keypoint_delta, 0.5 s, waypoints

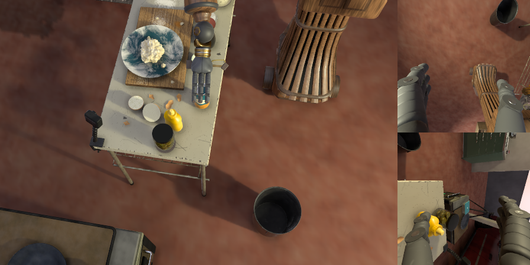R -22 1342 689, -6 53 -85, 2 -85 -53, 126, tips 0 -75 145, 23 74 147, 0 74 147, -23 74 147. L 876 1232 757, 0 100 0, -99 0 16, 126, tips 0 76 145, 23 -74 147, 0 -74 147, -23 -74 147. Camera 2317, -2 93 38, 100 2 0

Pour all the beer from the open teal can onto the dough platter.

R480490518522519545456552512t500500500i500500500m500500500r500500500 L500500499
